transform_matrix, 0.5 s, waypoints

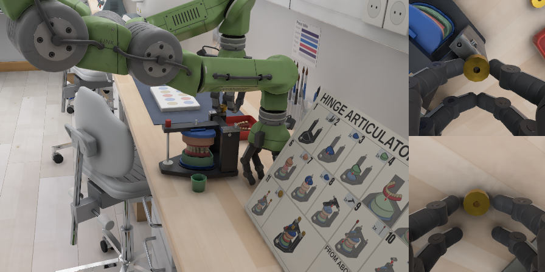R 573 -66 868, 0 0 -100, 53 -85 0, 30, tips 19 -23 147, 18 23 146, -18 23 146, -18 -24 147. L 532 97 992, 0 0 -100, 68 73 0, 18, tips 19 17 146, 18 -18 146, -18 -6 142, -18 6 142. Base. Camera 150 -924 1396, 27 87 -41, 96 -28 4
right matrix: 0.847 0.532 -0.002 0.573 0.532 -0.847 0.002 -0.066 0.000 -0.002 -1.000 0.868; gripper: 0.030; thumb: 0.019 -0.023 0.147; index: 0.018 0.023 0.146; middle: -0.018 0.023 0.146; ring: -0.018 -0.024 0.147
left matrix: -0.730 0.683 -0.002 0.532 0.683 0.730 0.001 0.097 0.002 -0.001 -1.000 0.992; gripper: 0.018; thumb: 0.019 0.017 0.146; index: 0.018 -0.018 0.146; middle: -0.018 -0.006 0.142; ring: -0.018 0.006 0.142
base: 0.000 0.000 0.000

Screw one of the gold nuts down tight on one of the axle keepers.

right matrix: 0.847 0.532 -0.002 0.573 0.532 -0.847 0.001 -0.066 -0.001 -0.002 -1.000 0.868; gripper: 0.031; index: 0.018 0.023 0.147; middle: -0.018 0.023 0.147
left matrix: 0.345 0.939 -0.001 0.513 0.939 -0.345 0.003 0.092 0.003 -0.002 -1.000 0.993; gripper: 0.003; thumb: 0.019 0.004 0.141; index: 0.018 0.002 0.138; middle: -0.018 0.002 0.139; ring: -0.018 -0.001 0.138
